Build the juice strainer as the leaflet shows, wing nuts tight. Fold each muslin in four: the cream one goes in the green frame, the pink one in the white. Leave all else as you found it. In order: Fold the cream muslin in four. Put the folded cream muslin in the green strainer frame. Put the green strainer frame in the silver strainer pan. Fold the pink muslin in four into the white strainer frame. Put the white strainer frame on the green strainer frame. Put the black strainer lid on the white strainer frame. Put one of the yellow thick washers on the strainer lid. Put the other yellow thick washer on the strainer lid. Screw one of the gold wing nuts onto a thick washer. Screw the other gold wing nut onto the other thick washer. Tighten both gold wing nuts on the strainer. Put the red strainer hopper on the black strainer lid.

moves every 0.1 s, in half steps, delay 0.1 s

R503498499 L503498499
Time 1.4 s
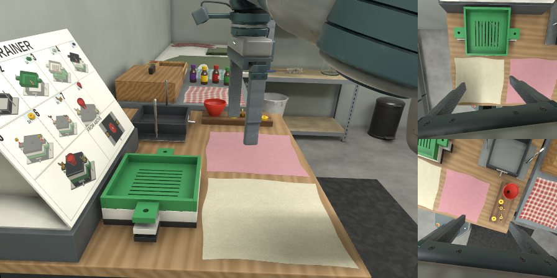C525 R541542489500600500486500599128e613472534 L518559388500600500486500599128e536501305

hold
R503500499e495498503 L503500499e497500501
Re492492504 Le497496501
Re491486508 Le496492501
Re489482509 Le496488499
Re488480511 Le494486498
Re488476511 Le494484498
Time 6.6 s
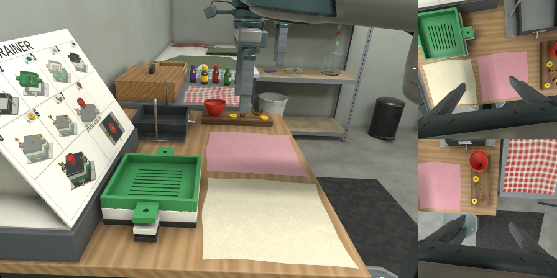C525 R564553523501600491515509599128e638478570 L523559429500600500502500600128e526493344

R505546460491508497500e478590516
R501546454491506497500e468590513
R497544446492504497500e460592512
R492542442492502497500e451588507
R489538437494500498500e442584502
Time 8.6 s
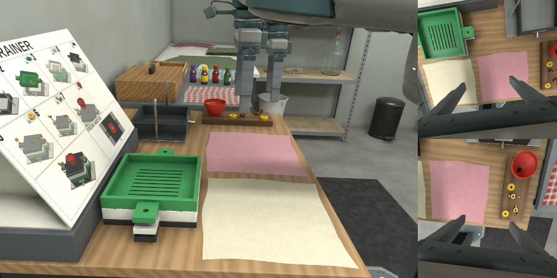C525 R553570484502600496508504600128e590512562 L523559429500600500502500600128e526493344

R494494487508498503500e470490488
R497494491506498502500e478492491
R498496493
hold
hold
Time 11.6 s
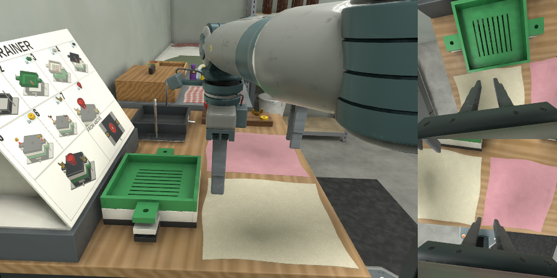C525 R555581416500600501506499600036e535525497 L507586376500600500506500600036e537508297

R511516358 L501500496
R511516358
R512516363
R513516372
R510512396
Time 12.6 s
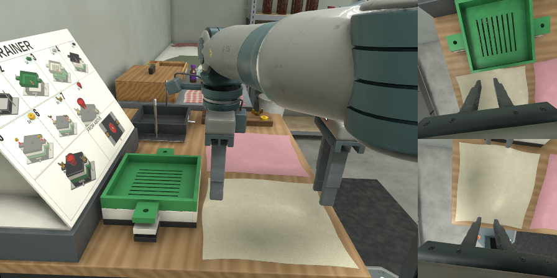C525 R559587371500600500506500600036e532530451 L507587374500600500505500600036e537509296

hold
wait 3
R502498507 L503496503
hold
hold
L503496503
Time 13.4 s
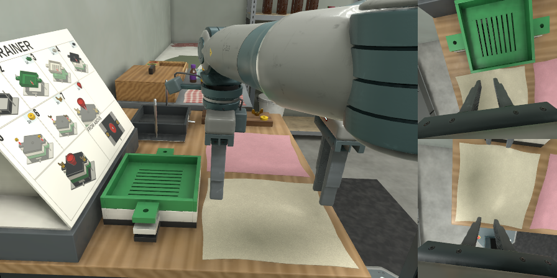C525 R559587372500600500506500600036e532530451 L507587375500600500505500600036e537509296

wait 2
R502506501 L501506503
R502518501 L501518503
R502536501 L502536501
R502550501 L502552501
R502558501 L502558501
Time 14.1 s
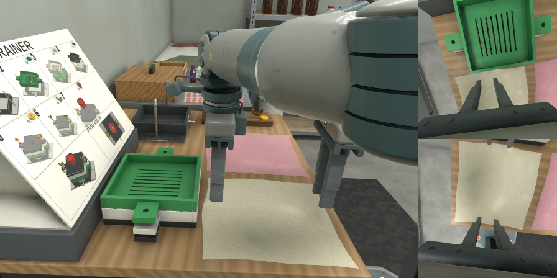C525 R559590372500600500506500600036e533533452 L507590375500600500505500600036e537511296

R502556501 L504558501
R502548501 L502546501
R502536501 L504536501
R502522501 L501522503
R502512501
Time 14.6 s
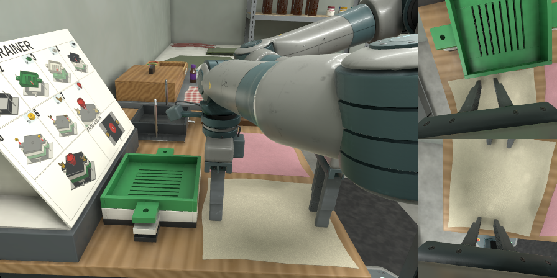C525 R559601371500600500506500600036e534538452 L507600375500600500506500600036e538517297

L502504501
R501502503500500500490 L502502501500500500490
R501502503500500500490 L502500501500500500490
R501502503500500500490 L502500501500500500490
R501500503500500500490 L502500501500500500490
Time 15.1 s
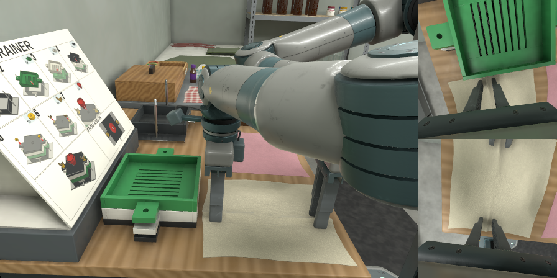C525 R559601371500600500506500600027e534538452 L507601375500600500506500600026e538518297

R501500503500500500490 L502500501500500500490
R501500503500500500492 L502500501500500500492
R501500503500500500494 L502500501500500500494
hold
R501500503500500500495 L502500501500500500495
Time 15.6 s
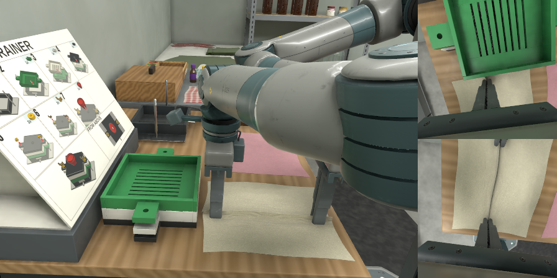C525 R559601371500600500506500600002e534538453 L507601375500600500506500600002e538518297

hold
hold
R501492503 L502490501
R501480503 L502478501
R502456501e491472497 L502456501
R502436501e487458494 L501436503
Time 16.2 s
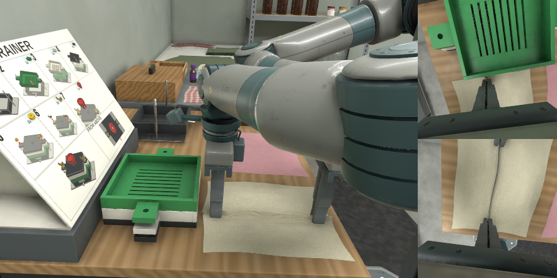C525 R559600372500600500506500600002e534537452 L507600374500600500506500600002e538516296

R504420501 L503420503
R504414501 L501412503e497448497
R504412501e480418491 L503410499e499446497
R503412499e480408491 L501410496
R502416494500498500500 L504416489498498499500
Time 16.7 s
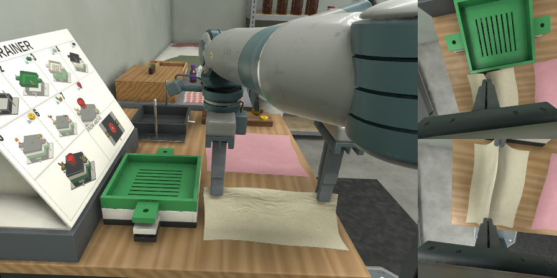C525 R559584371500600500506500600002e530523451 L507584374499600500506500600002e538506295

R504418489 L504418482498496499500
R505424485500496500500 L506426477
R506432483500496500500e496436480 L504432474500496500500
R505446485500496500500e497434484 L505446478500496500500
R503462491500496500500e498444493 L503460484
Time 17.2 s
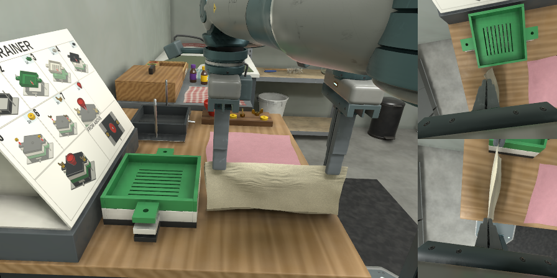C525 R559570369500600500504500600002e529513447 L508570371500600500504500600002e539500292

Re499466497
R502490501
hold
hold
hold
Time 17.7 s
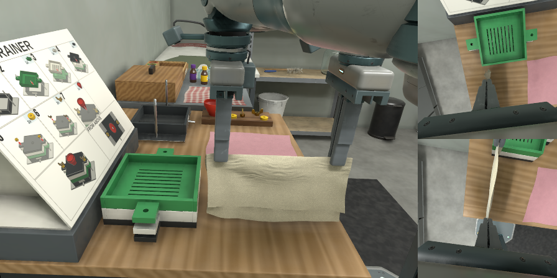C525 R559565368500600500502500600002e529505446 L508565368500600500502500600002e540497290

hold
hold
hold
R503506505 L503504505
R503512511 L503512511
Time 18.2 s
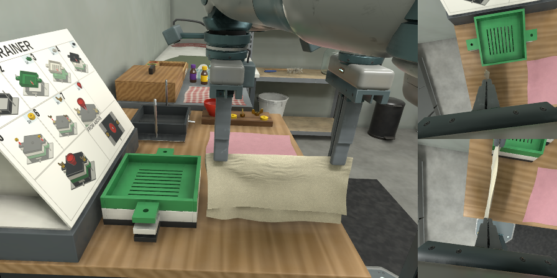C525 R559565367500600500502500600002e529505446 L508565368500600500502500600002e540497290

R503528522 L504526520
R502540532 L502540532
R502552545 L502552545
R504558556 L503558556
R505562567 L505562567
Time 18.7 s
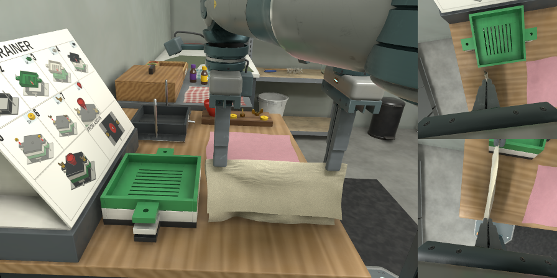C525 R559571372500600500502500600002e528509450 L508571373500600500502500600002e538501294

R505562573 L505564573e473534563
R504564575 L504564575
R504564575 L504564575
R504568575 L504566575
R503566575 L503564575
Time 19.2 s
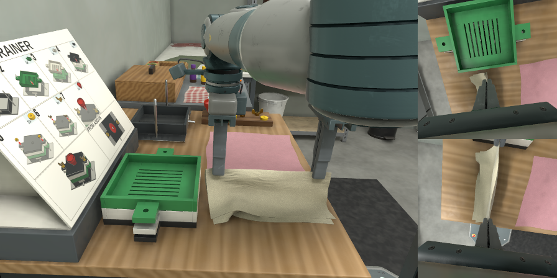C525 R560584386500600500502500600002e529517464 L508584387500600500502500600002e533508306

R503562573 L503562573
R504558569 L503558568
R504546556 L505548554
R504534544500500500518 L503532541502500501518
R503518535 L503516535e492512535
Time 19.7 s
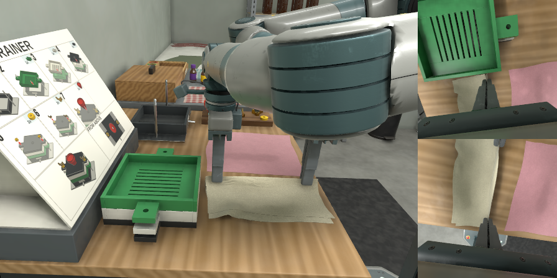C525 R560597400500600500502500600002e531525479 L509597401500600500502500600002e529517320

R504506533 L501504534e491502533
R503498535 L503498537
R501492536 L501492534
R501482528 L504482527
R503470516502500501509 L503468516500500500509
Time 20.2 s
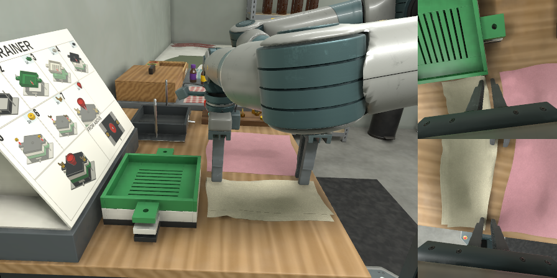C525 R560599407500600499502501600020e533527487 L509599408500600500502500600020e528518326

R509448499 L509448505
R513434485502500501508 L514434496500500500508
R517438480 L518438491
R516452478 L518452489
R513474485 L513472492
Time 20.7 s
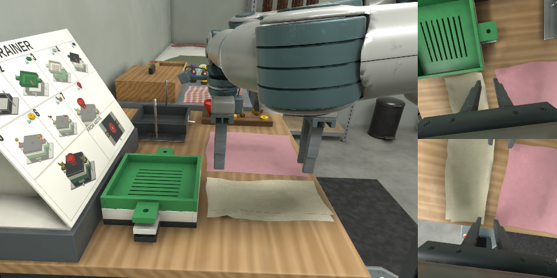C525 R562590408500600500502500600036e531521486 L510590410500600500502500600036e527513327

hold
hold
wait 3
R503498499
L503498499
R503500497
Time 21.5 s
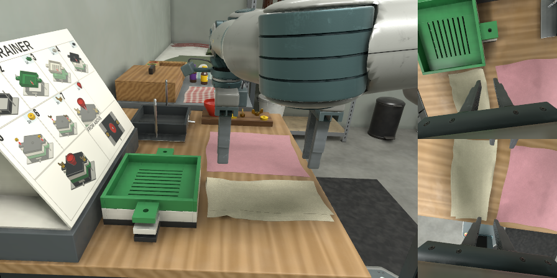C525 R563587406500600500502500600036e530519483 L512586409500600500502500600036e527511325

R503500499
hold
hold
B500499500
B501491500
B502477500
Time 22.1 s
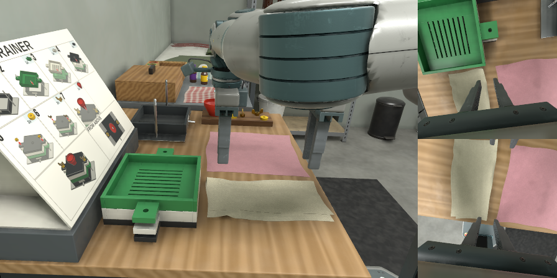C525 R563587406500600500502500600036e530519483 L512586409500600500502500600036e527511325

B503460501
L501502515 B505444501
B506435502
B506437501
L503502528496500501500 B506443501
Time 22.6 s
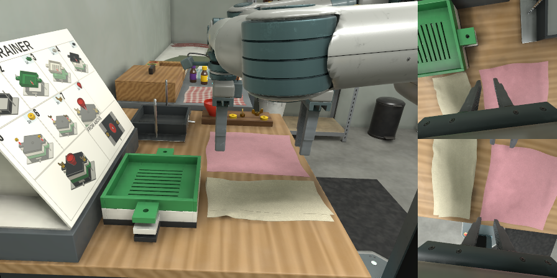C525 R562586427500600501502499600036e531520510 L511586430500600501502499600036e525511352

B504457500
R496504475 B502475501
B500492501
hold
L503500509
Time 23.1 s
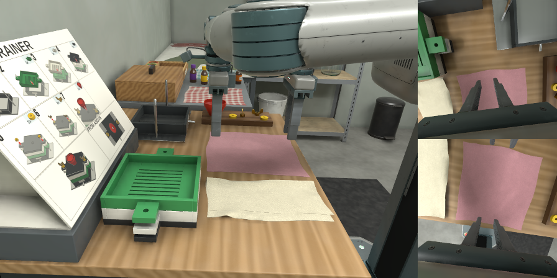C525 R560586443500600501501499600036e528520529 L509586446500600500501500600036e524511371

hold
hold
hold
hold
hold
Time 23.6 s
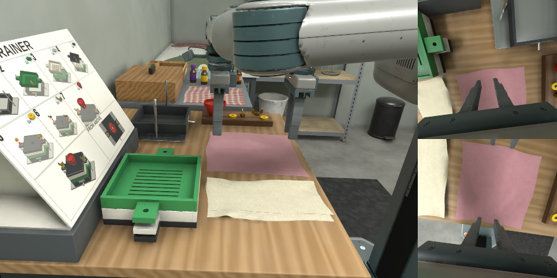C525 R561586444500600500502500600036e529520530 L509586447500600500502500600036e524511372

hold
hold
hold
R503508503 L503508503
R504520501500502500500 L501520503500502500500
R504540501500504500500 L502540501500504500500
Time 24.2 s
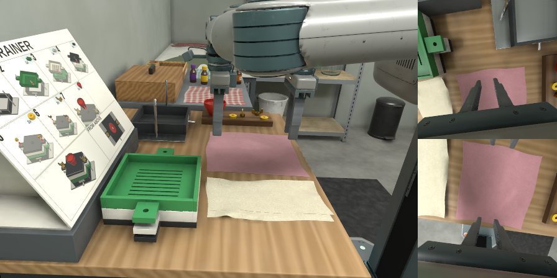C525 R561586444500600500502500600036e529520530 L509586447500600500502500600036e524511372

R499558502500506500500 L497558501500506500500
R499566504498506499500 L497566501500506500500
R497566503 L497564501
R499554504 L499554502
R499542502499502502500 L501540503499502502500
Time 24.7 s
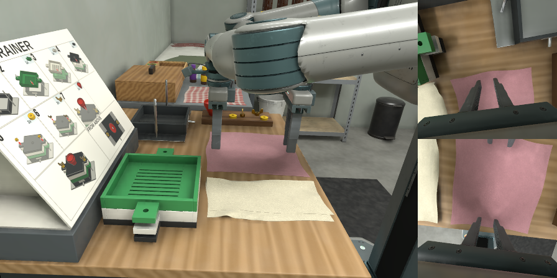C525 R561598444500600500505500600036e531529530 L509598447500600500505500600036e525519372

R501528503 L499528502
R501518503 L499516502
R499510504500500500500 L499510502
R499506504500500500490 L499504502500500500490
R499506504500500500490 L499504502500500500490
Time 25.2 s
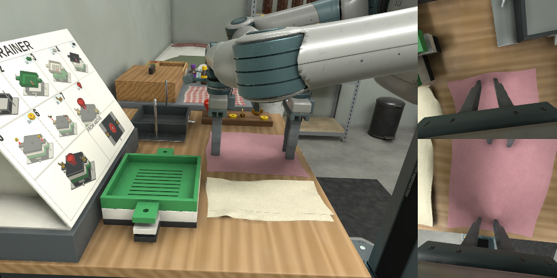C525 R561601444500600500506500600036e532531530 L509601447499600500506500600026e525521372

R499504504500500500490 L499504502500500500490
L499504502500500500490
R501504504500500500490 L499504502498500499492
R501504504500500500490 L501504503498500499492
R501504504500500500490
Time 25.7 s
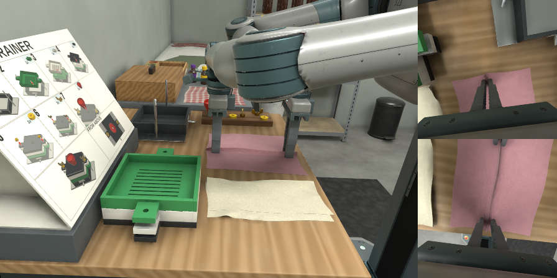C525 R561601444500600500506500600016e532531530 L509601447500600500506500600006e525521372

R501504504500500500492 L501504503500500500495
R499504502500500500495
hold
R499504502500500500495
hold
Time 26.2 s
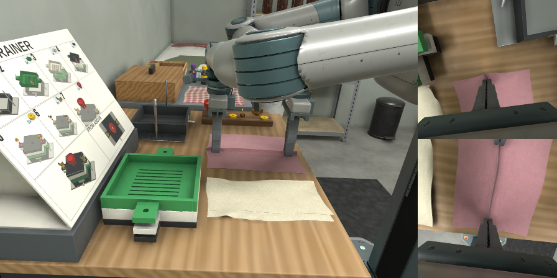C525 R561601444500600500506500600002e532531530 L509601447499600500506500600002e525521372

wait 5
R498508506
R498510506
hold
hold
R498498506 L499492502
R498486506 L499480502
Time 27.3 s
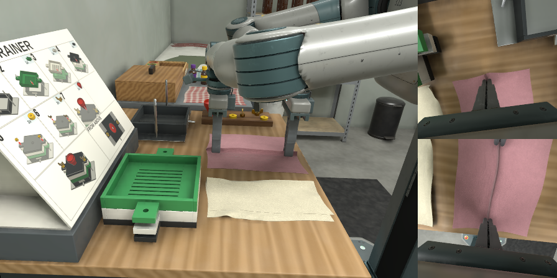C525 R561601444500600500506500600002e532531531 L509601447499600500506500600002e525521372

R498460506 L499454502e503464440
R501436504 L501434503
R501418503 L501416503
R501412503 L501410503
R500410500500498500500e471422429 L499408497
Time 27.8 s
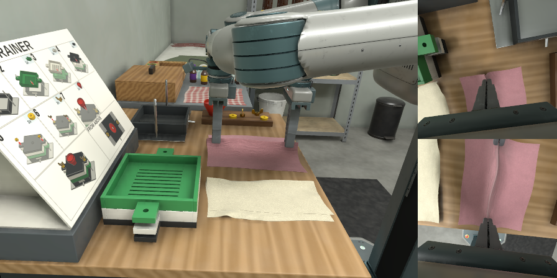C525 R561590444500600500506500600002e530523530 L509590447499600500506500600002e524512372

R499412497 L501410492499498497500
R499414491500496500500 L499412483501496498500
R499418483500496500500 L501418473500494500500
R501430471500494500500 L498430461500494500500
R501446458 L499446451
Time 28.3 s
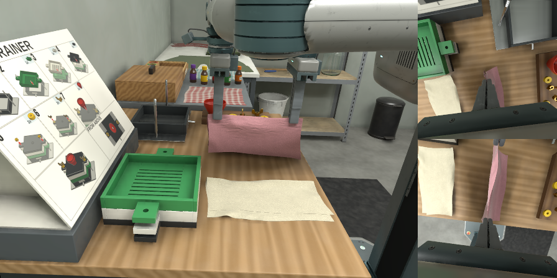C525 R561574442500600500504500600002e527511528 L509573444500600500504500600002e524503369

R500466449 L499464445
R499480445 L501480441
R499492453 L499490451e529492394
R499496466 L499496464
R499500483 L499498483
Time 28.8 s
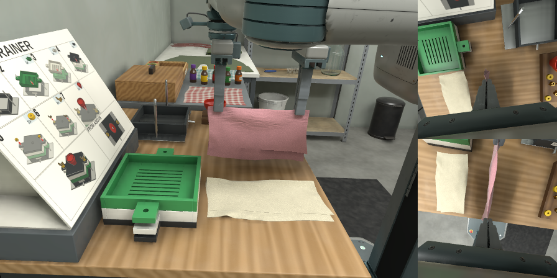C525 R561566431500600500502500600002e525505515 L509565432500600500502500600002e526498357

hold
R500502500
L499502502
hold
hold
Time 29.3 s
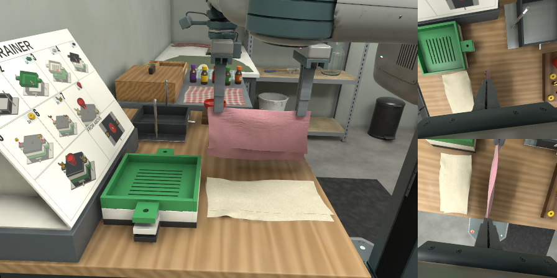C525 R560565430500600500502500600002e525505514 L509565430500600500502500600002e527498356

hold
hold
R501500504 L499504504
L498504506
hold
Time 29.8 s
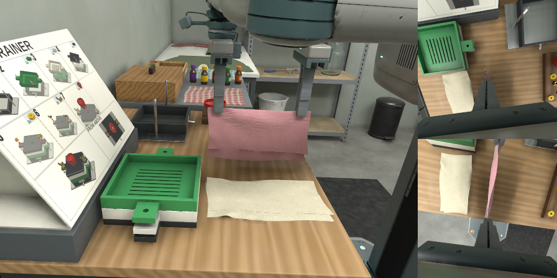C525 R560565429500600500502500600002e525505514 L509565430500600500502500600002e527498356

L501504504
hold
L501502503
hold
hold
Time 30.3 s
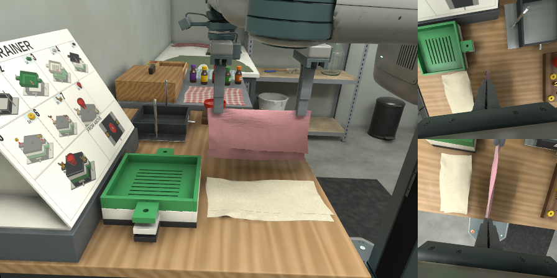C525 R560565430500600500502500600002e525505514 L509565430500600500502500600002e527498356

R500508506 L500508506
R501516511 L500516513
R501532522 L501530522
R501544534 L501542534
R501556549 L501554547
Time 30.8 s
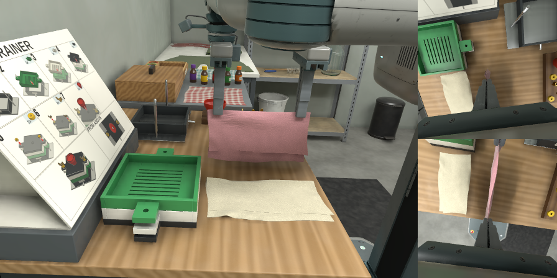C525 R561568431500600500502500600002e525507517 L509568432500600500502500600002e526500359

R501562559 L502562558
R501566568 L501566568
R501568572 L501568572
R502570577 L501568574
R502570577 L502568577
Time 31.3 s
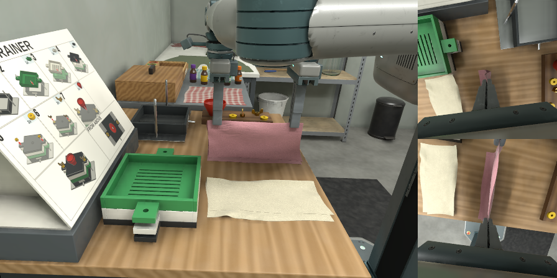C525 R561579442500600500502500600002e528515528 L509579443500600500502500600002e524507368

R502570577 L502568577e502540513
R502570577 L502568577
R503566575 L501568572
R502564570 L500562570
R502552558 L501552555
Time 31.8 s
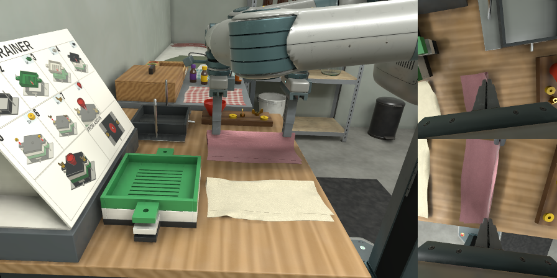C525 R561593457500600500502500600002e535524544 L509593458500600500502500600002e524516383

R500538544500500500518 L500536544501500503518
R500522538 L501522536
R501510536 L501510536
R502504539 L500502538500500500500
R501502540 L500500538
